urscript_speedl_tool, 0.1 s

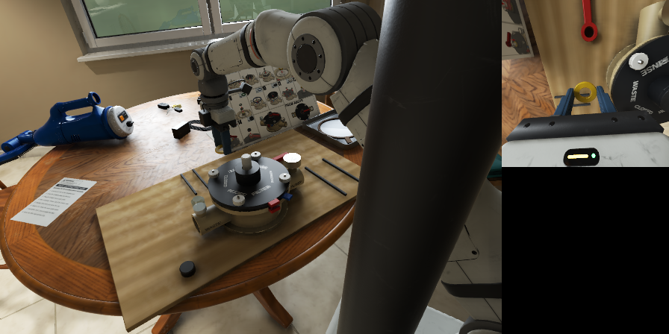R -117 401 686, -1 100 0, 53 1 -85, 43. Base. Camera 529, -6 57 82, 100 10 0

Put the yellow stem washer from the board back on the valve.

speedl(in_tool([-0.014, 0.138, -0.161, 0.00, 0.00, 0.00]), a=5)
rq_move(183)
set_base([0.000, 0.000, 0.00])
